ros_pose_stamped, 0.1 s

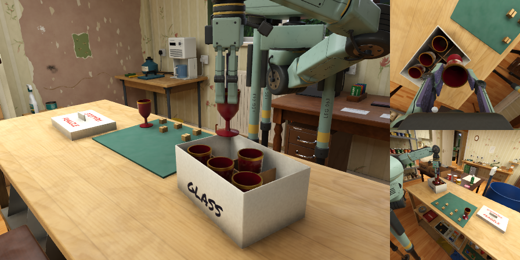R 686 -60 1079, 0 0 -100, -98 -19 0, 50. Base. Camera 1253 134 1208, -85 -41 -34, -43 90 -3
pose: {position: {x: 0.6858, y: -0.0595, z: 1.0793}, orientation: {x: 0.773, y: -0.635, z: -0.001, w: 0.001}}
gripper: {position: 0.0499}
base: {forward: 0.0000, left: 0.0000, turn_left: 0.000}

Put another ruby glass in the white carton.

pose: {position: {x: 0.6847, y: -0.0594, z: 1.0533}, orientation: {x: 0.773, y: -0.634, z: 0.000, w: 0.001}}
gripper: {position: 0.0452}
base: {forward: -0.0001, left: -0.0002, turn_left: 0.000}
